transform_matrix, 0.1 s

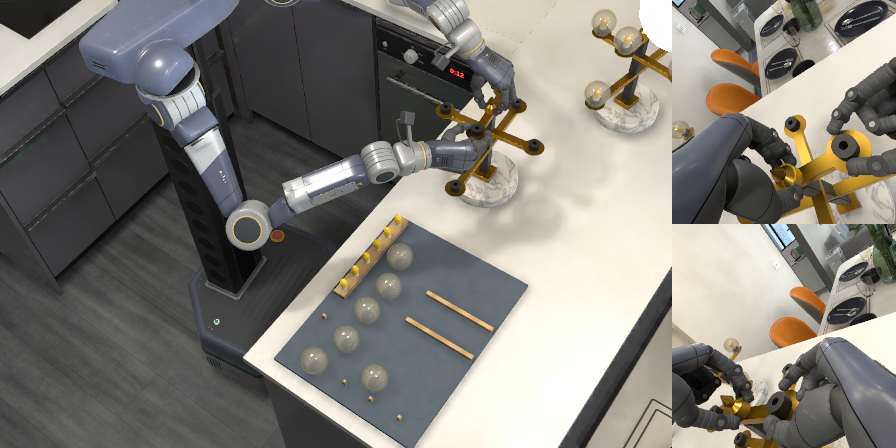R 618 99 255, 8 97 -25, 100 -8 0, 17, tips 15 24 124, 15 69 126, 6 43 74, -10 41 66, -22 40 59. L 617 174 262, -1 0 -100, -100 -3 1, 18, tips 17 -31 124, 24 -63 125, 6 -64 125, -10 -40 65, -21 -39 59. Base. Camera 1045 -1074 1614, -34 49 -80, 87 49 -8
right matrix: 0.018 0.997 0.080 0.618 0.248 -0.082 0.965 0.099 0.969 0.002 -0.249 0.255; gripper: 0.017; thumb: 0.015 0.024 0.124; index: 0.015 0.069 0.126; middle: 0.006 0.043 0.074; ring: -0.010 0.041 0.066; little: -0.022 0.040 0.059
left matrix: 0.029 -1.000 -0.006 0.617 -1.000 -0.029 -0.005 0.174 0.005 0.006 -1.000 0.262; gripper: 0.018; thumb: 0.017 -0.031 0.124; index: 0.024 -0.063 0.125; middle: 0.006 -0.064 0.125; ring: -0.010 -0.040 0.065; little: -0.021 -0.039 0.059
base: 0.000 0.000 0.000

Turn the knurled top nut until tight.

right matrix: 0.019 0.997 0.080 0.618 0.249 -0.083 0.965 0.099 0.968 0.002 -0.249 0.255; middle: 0.006 0.044 0.075; little: -0.021 0.040 0.059
left matrix: -0.420 -0.907 -0.008 0.617 -0.907 0.420 -0.002 0.175 0.006 0.007 -1.000 0.262; gripper: 0.002; thumb: 0.016 -0.047 0.119; index: 0.023 -0.055 0.123; middle: 0.006 -0.054 0.122; ring: -0.010 -0.040 0.062; little: -0.020 -0.039 0.057
